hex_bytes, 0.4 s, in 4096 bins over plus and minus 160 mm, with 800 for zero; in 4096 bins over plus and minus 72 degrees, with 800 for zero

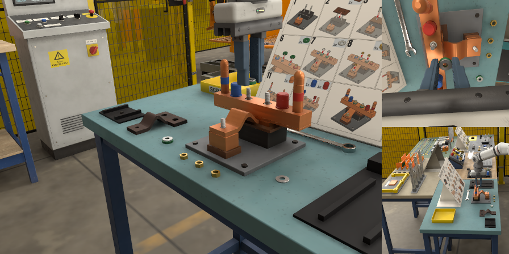R 91 142 583, 1 100 -1, -79 0 -62, 21. Base. Camera 1120, -2 36 93, 100 6 0

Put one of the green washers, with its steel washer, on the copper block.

72173C88C800800800FFF800800800
